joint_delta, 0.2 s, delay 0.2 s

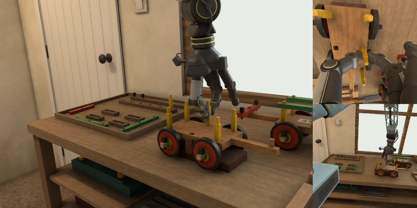R joints 38 49 11 91 -8 36 -32, 722 -365 945, 11 2 -99, 99 12 11, 5, tips 0 -16 175, 30 97 176, 0 12 178, -30 96 176. Torso joints 603. Camera 123 -890 1181, 60 76 -26, 77 -63 -6

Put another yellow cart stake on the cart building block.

R498513498498499490500495t500525487i500500500m500461475r500500500
